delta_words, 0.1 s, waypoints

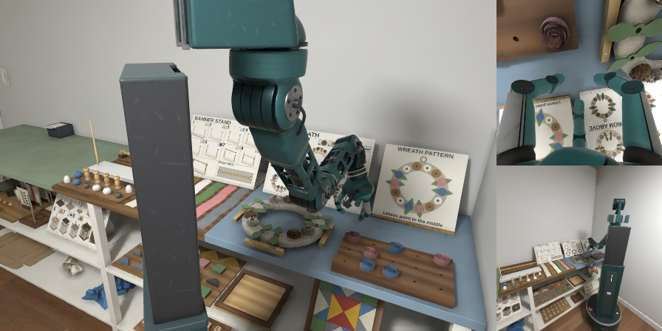R 361 577 1012, 9 93 35, -44 -28 85, 53, tips 0 -35 152, 30 17 153, -30 17 152. Base. Camera 1535, 0 38 93, 100 0 0

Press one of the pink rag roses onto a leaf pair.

R left 9 down 15 near 59 tipnear 20 ccw 19 tipleft 1 open 1t500500500i500500500m500500500 B501500500
